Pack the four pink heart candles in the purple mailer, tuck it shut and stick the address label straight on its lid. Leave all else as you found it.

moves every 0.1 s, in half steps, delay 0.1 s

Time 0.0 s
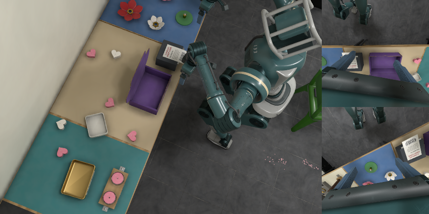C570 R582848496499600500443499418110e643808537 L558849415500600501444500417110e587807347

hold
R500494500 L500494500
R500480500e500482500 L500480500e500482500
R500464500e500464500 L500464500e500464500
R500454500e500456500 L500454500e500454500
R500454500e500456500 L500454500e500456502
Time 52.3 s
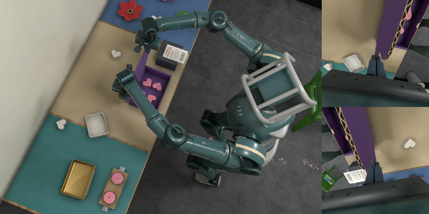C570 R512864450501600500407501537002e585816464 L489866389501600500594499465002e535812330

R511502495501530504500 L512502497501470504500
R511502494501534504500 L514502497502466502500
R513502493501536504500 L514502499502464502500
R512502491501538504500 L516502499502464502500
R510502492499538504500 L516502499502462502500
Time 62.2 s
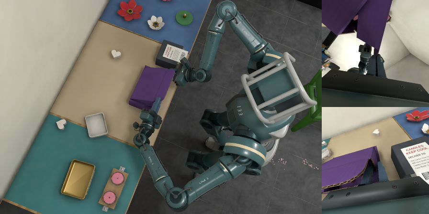C570 R534883432423556531540504592016e595809473 L528867391537500593448417521002e543847276

R539474490500498498504
R545472500501494494500
R547476518504486489510e556466531 L500502500503500503500
R547478535507478484500e586478557 L502504500505500511500
R539480539506474482507e602502572 L502506500509500521500
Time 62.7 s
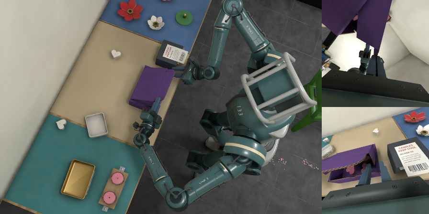C570 R545876433424560526532500595028e608803481 L528868390537500593450416520002e543847276

R521480528506472480500e590512558 L504508499510500528500
R503480514506472480507e565506533 L504510499513500532500
R491478504508472480500e542492515 L502510500514500534500
R487478499508470480507e530488506 L502510500514500534500
R483476498506470480500 L500510500514500534500
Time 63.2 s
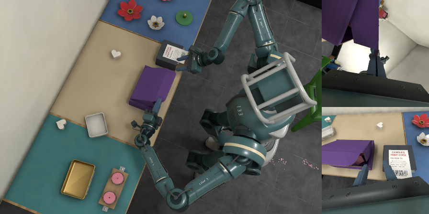C570 R548871438432572511506491599046e624803490 L529870390537500593474404511002e544851276

R483476498506472480506 L500510500514500534500
R483476496508472480500 L500510500514500534500
R482478494508470480507 L500510500514498534500
R484482493506470480500 L500510500514498536500
R486484491506470482507 L498510500514500536500
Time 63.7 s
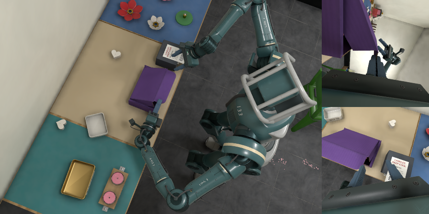C570 R543864437445584498476487596062e625798488 L529873390537500593505400498002e545855276

R485486487508470482500 L498510500514500534500
R484490483508470480506 L498510500514500534500
R484492481506472480500e462492478 L496510501514500534500
R485494477506472480506 L494510501514500534500
R484498473506470480500 L494510501514500534500
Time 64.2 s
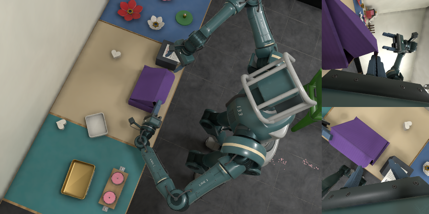C570 R539861433463592491449488585079e616797483 L528875390537500593536408486002e546858277

R483502469506470480507 L494510501514498534500e499506504
R484506465508472480500 L494508501514498534500e499506504
R485508460508472482506 L492506502514500534500
R483508461506472482500 L492508502514500534500
R484510463506472480506 L495508503511500532500
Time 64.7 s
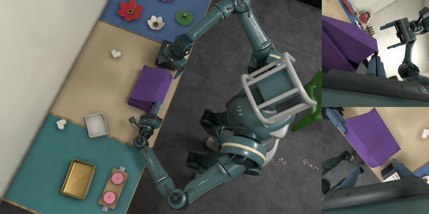C570 R535862423484598490426495567094e601799473 L527878391537500593563426475002e546861278

R485510460506472480500 L495506503510500528500
R485510460506472480507 L497504503509500521500
R486512464506472482500 L498502500
R489518468507474484500
R492528473505480487500
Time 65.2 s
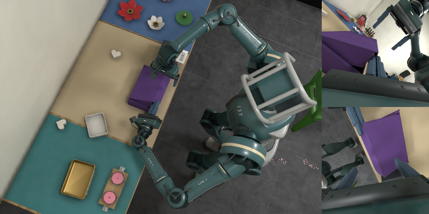C570 R531865413504600494411507545107e587804459 L526879391537500593575441470002e546863279

R495540479502486491500 L502498500500498498510
R500550490 L506494499496500491508
R503546497 L509488496492500481521
R502526500 L509486496490500474500
L511484494489500470520
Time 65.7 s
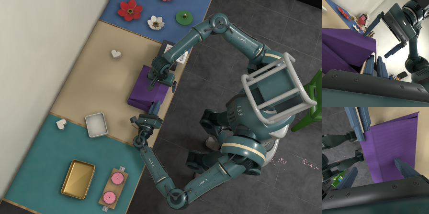C570 R530876409510599496408511537107e583809456 L527877391536500593569432473019e547861277

R500502500 L510484490490500472500
L504486479491500475505
L491492457492500481500
L479496439495500487500
L469496425498500492500
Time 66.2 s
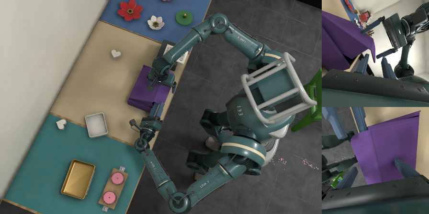C570 R530876409510599496408510537107e583809456 L527874383536500593551417480037e550856271

L469498423498500492500
L474498430497500495500e513478477
L481498449497502497500
L489498476
hold
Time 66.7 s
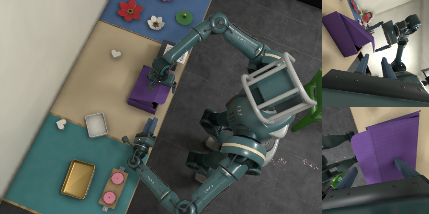C570 R530876409510599496408510537107e583809456 L520873366537501593547413482037e553852265

hold
hold
hold
R493502506500500502500
R486506509503498505491
R486508509505498515500e506486501
